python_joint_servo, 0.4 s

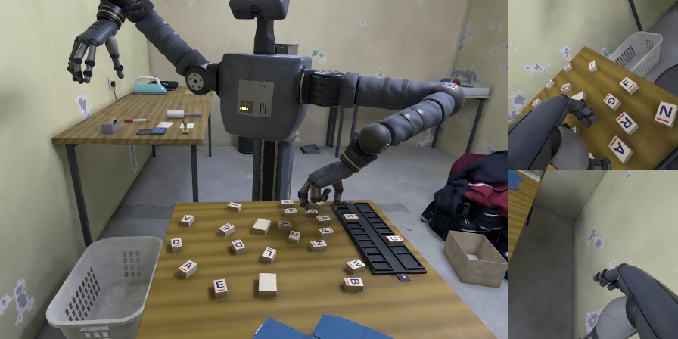R joints -7 132 30 113 111 -60 44, 478 -273 367, 0 0 -100, 100 0 0, 96, tips 15 -12 123, 21 106 124, 4 106 125, -13 107 122, -28 104 102. L joints 87 92 -102 127 109 -51 -50, 347 289 61, 0 0 -100, -28 96 0, 54, tips 15 -12 125, 24 -81 125, 7 -81 126, -9 -40 64, -21 -38 58. Torso joints 649. Base. Camera 1116 400 465, -86 -34 -38, -38 92 3
right.servo_j([-0.130, 2.303, 0.529, 1.970, 1.935, -1.051, 0.762])
right.gripper.move(0.096)
right.move_thumb(0.015, -0.012, 0.123)
right.move_index(0.021, 0.106, 0.124)
right.move_middle(0.004, 0.106, 0.125)
right.move_ring(-0.013, 0.107, 0.122)
right.move_little(-0.028, 0.104, 0.102)
left.servo_j([1.519, 1.610, -1.784, 2.225, 1.900, -0.886, -0.881])
left.gripper.move(0.054)
left.move_thumb(0.015, -0.012, 0.125)
left.move_index(0.024, -0.081, 0.125)
left.move_middle(0.007, -0.081, 0.126)
left.move_ring(-0.009, -0.040, 0.064)
left.move_little(-0.021, -0.038, 0.058)
torso.move(0.649)
base.move(0.000, 0.000, 0.000)

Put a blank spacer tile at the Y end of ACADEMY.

right.servo_j([-0.129, 2.303, 0.530, 1.967, 1.937, -1.053, 0.759])
left.servo_j([1.574, 1.241, -1.832, 2.113, 1.882, -0.832, -0.778])
left.gripper.move(0.053)
left.move_index(0.023, -0.081, 0.126)
left.move_ring(-0.010, -0.040, 0.065)
left.move_little(-0.021, -0.039, 0.059)
torso.move(0.648)
